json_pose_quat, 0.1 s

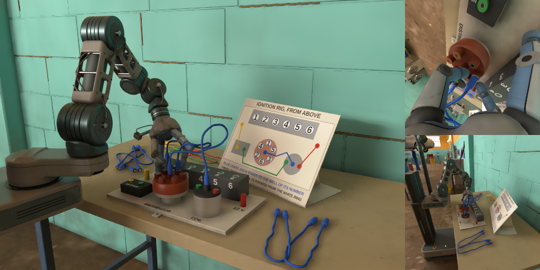R 416 -215 106, -19 -55 -81, 97 -25 -6, 27, tips 0 -23 157, 122 0 140, 0 23 158, -119 0 142. Base. Camera -399 -1075 529, 71 65 -27, 67 -74 -2
{"arm": {"position": [0.416, -0.215, 0.106], "rotation": [0.164, 0.748, 0.590, -0.257], "gripper": 0.027, "thumb": [0.000, -0.023, 0.157], "index": [0.122, 0.000, 0.140], "middle": [0.000, 0.023, 0.158], "ring": [-0.119, 0.000, 0.142]}, "base": [0.000, 0.000, 0.000]}

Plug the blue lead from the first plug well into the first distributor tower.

{"arm": {"position": [0.417, -0.207, 0.123], "rotation": [0.163, 0.751, 0.587, -0.255], "gripper": 0.026, "index": [0.124, 0.000, 0.138], "middle": [0.000, 0.022, 0.157], "ring": [-0.134, 0.000, 0.127]}}
